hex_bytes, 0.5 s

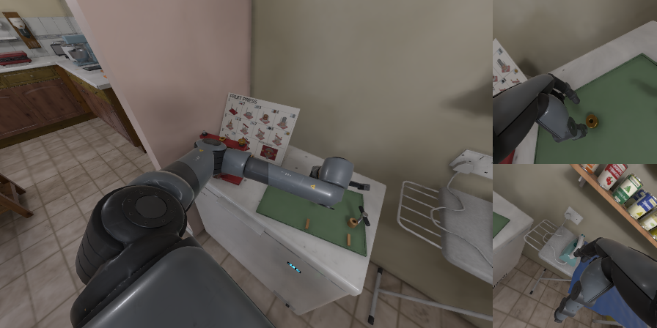R 586 229 -47, 0 100 0, 67 0 75, 96, tips 17 -13 122, 29 106 123, 6 107 125, -18 107 121. L 281 510 401, 0 100 0, -25 0 -97, 25, tips 17 -17 124, 26 -75 125, 6 -43 75, -13 -40 66. Base. Head 42 43. Camera 593, 0 69 73, 100 0 0

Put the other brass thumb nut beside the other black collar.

8008008008008008000008008008008008008008008008008008008007FC81D88E8007FF7EFBD5800800800800800800800800800800800800800800800800800
